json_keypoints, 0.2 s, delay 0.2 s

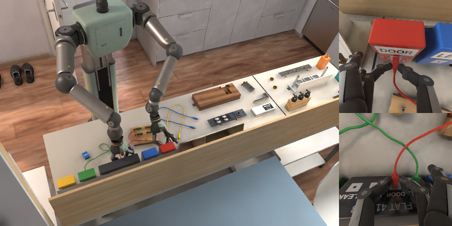R 660 -269 61, 12 3 -99, 13 99 5, 9, tips 0 -14 143, 23 78 145, 0 12 146, -23 77 145. L 711 -20 59, 65 -9 -75, -18 -98 -4, 8, tips 0 13 142, 23 -78 145, 0 -13 145, -23 -78 145. Base. Camera 1458 -661 1558, -48 42 -77, 59 80 7
{"right": {"points": [644.9, -272.9, 180.4, 658.0, -282.9, 60.7, 661.7, -254.7, 62.1], "thumb": [0.0, -14.2, 143.3], "index": [23.0, 77.9, 144.7], "middle": [0.0, 12.0, 146.1], "ring": [-23.0, 77.2, 144.7]}, "left": {"points": [632.5, -10.1, 148.9, 708.4, -34.3, 58.1, 713.5, -6.5, 59.4], "thumb": [0.0, 12.8, 142.4], "index": [23.0, -78.0, 145.3], "middle": [0.0, -13.2, 145.2], "ring": [-23.0, -77.7, 145.3]}, "base": [0.0, 0.0, 0.000]}

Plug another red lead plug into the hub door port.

{"right": {"points": [659.1, -274.6, 179.1, 673.2, -280.3, 59.6, 675.7, -260.4, 60.6], "thumb": [0.0, 16.9, 124.9], "index": [23.0, 77.8, 144.8], "middle": [0.0, -34.3, 110.1], "ring": [-23.0, 77.3, 144.7]}, "left": {"points": [645.7, -11.2, 149.4, 723.6, -31.6, 59.8, 727.1, -11.9, 60.6], "thumb": [0.0, -15.7, 125.4], "index": [23.0, -78.0, 145.4], "middle": [0.0, 33.0, 111.3], "ring": [-23.0, -77.6, 145.4]}}
